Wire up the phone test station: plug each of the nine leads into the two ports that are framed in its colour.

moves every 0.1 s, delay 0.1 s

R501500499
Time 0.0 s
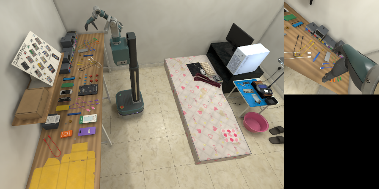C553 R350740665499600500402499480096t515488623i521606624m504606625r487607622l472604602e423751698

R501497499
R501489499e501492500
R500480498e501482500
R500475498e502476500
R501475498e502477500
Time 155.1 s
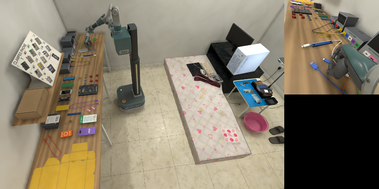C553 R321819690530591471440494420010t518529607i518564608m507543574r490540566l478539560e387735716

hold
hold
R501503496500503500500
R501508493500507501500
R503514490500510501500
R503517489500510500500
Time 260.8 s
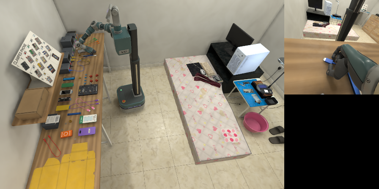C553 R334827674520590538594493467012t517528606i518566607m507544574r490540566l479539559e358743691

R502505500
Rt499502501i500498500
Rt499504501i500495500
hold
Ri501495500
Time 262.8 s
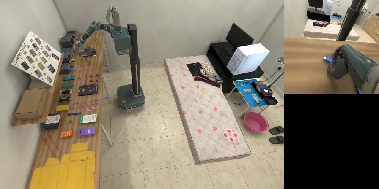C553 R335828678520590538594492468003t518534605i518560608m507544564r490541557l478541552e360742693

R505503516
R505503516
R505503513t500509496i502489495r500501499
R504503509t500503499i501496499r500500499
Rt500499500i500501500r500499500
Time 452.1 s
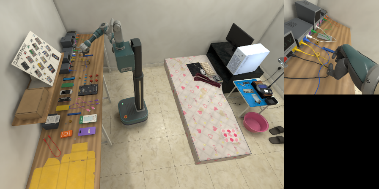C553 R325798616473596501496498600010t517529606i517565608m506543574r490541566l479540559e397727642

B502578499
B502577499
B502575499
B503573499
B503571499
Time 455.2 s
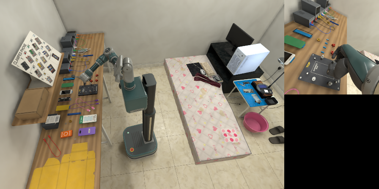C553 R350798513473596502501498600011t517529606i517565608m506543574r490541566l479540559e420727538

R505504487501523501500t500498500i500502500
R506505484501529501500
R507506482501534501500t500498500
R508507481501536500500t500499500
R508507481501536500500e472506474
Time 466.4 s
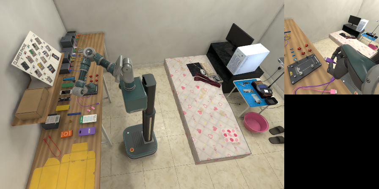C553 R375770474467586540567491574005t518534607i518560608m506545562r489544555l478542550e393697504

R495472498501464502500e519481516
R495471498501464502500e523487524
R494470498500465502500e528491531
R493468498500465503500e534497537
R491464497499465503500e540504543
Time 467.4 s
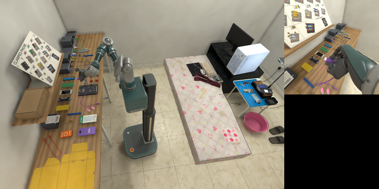C553 R363730469446580474450495587004t518534607i518560608m506545563r489544555l478542551e425703536

R486443494497474506500t502520488i504482489
R490445495498479505500
R493448496498484504500e501505502
R496449496498489503500
R498452498497493502500
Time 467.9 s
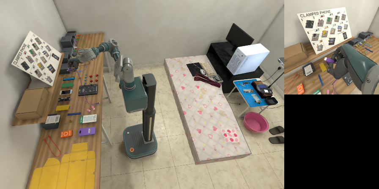C553 R357705466453575454425494566004t518534607i518560608m506545563r489544555l478542551e428706539

R498453501498496502500
R498456506498497502500
R496461514499498502500
R493467522499498502500
R490473531
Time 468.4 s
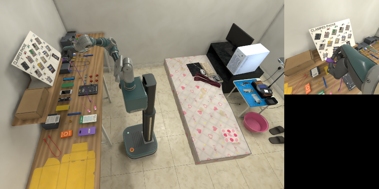C553 R354681471454572448421494561004t518534607i518560608m506545563r489544555l478542551e427700537

R489477537
R490481540
R491485541t502517490i503485491l501500500
R492490543t501512493i502489493m500500499l500501499
R493494545t501509495i501491495
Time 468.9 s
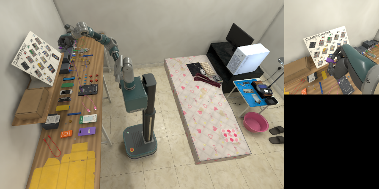C553 R349673490455572448421494560004t518534607i520560608m506545563r489544555l478542551e429703538

R495497542500501501500
R496498536
R498500526
R499500517
R500499508
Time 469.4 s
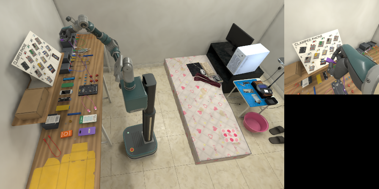C553 R346672509454572448421494561004t518534607i518560608m506545562r489544555l477543550e431707540

R501498503500501500500
hold
hold
hold
hold
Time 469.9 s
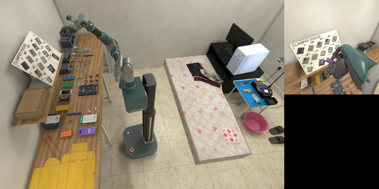C553 R346672510454572448421494561004t518534607i518560608m506545562r489544555l477543550e431707540

hold
R503499498
hold
hold
hold
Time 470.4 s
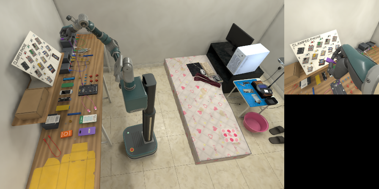C553 R346672510454572448421494561004t518534607i518560608m506545562r489544555l477543550e431707540

hold
hold
hold
hold
hold
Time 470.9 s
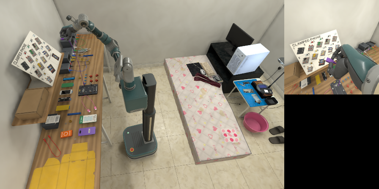C553 R346672510454572448421494562004t518534607i518560608m506545562r489544555l477543550e431707540

hold
hold
hold
hold
hold
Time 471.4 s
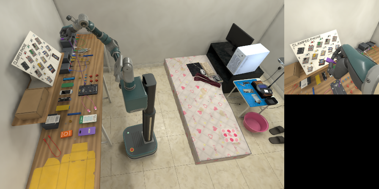C553 R346672510454572448421494562004t518534607i518560608m506545562r489544555l477543550e431707540

hold
hold
hold
hold
hold
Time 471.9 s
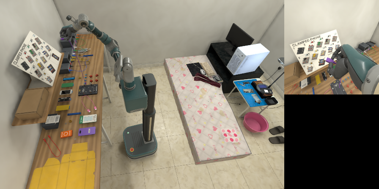C553 R346672510454572448421494561004t518534607i518560608m506545562r489544555l477543550e431707540

hold
hold
hold
hold
hold
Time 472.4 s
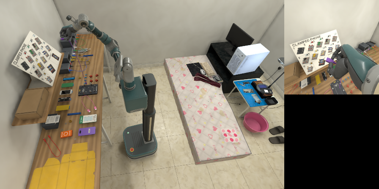C553 R346672510454572448421494561004t518534607i518560608m506545562r489544555l477543550e431707540

hold
hold
hold
hold
hold
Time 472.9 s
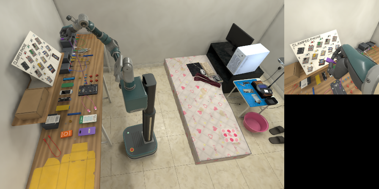C553 R346672510454572448421494561004t518534607i518560608m506545562r489544555l477543550e431707540

hold
hold
hold
hold
hold
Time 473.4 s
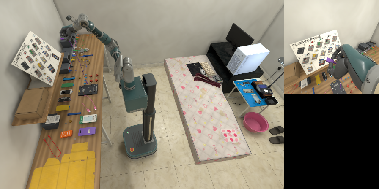C553 R346672510454572448421494561004t518534607i518560608m506545562r489544555l477543550e431707540

hold
hold
hold
hold
hold
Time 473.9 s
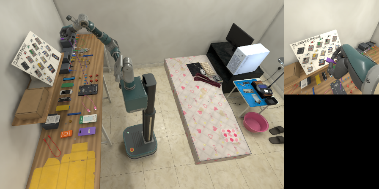C553 R346672510454572448421494561004t518534607i518560608m506545562r489544555l477543550e431707540

hold
hold
hold
hold
hold
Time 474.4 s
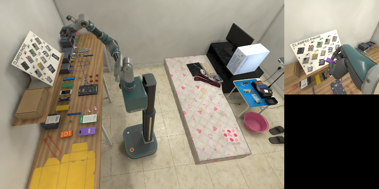C553 R346672510454572448421494561004t518534607i518560608m506545562r489544555l477543550e431707540

B500499500
B500496500
B499494500
B499491500
B498489500
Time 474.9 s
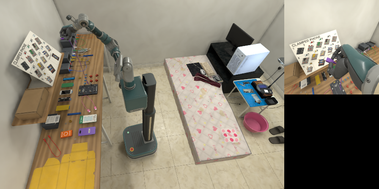C553 R346672512454572448421494562004t518534607i518560608m506545562r489544555l477543550e430707542

R502499499 B498486500
B498484500
B498482500
B498479500
B497477500
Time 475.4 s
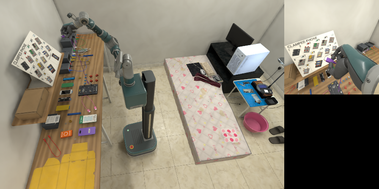C553 R345672522454572448421494562004t518534607i518560608m506545562r489544555l477543550e429707551

Rt500509496m500500501l501499501 B497474500
B496473500
B496470500
B496469500
B496466500
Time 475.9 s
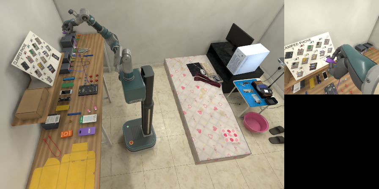C553 R343672537454572448421494561005t517533607i518560608m506545563r489544555l478542551e427707565

B496464500
B495462500
B495461500
B495459500
B495457501
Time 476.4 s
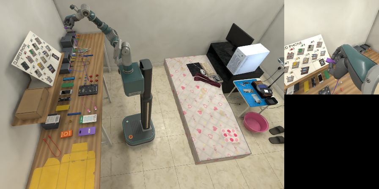C553 R340672557454572448421494561005t517533607i518560608m506545563r489544555l478542551e425707584

B494456501
B494455500
B494453500
B494452500
B494451500
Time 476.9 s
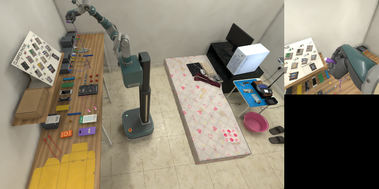C553 R337672578454572448421494561005t517533607i518560608m506545563r489544555l478542551e422707608

B494450500
B494448500
B493448500
B493447500
B493447500
